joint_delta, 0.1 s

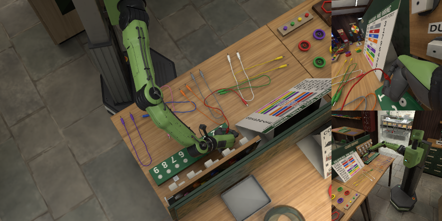R joints -36 87 52 54 134, 398 -613 878, 30 65 -70, 91 -41 1, 0, tips 18 36 106, 19 56 107, 6 45 63, -10 43 56. Torso joints 623. Base. Camera 136 -1114 2512, 0 36 -93, 99 -15 -6

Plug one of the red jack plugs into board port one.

R498494510478496499t501508496i502492496m500500500r500500500
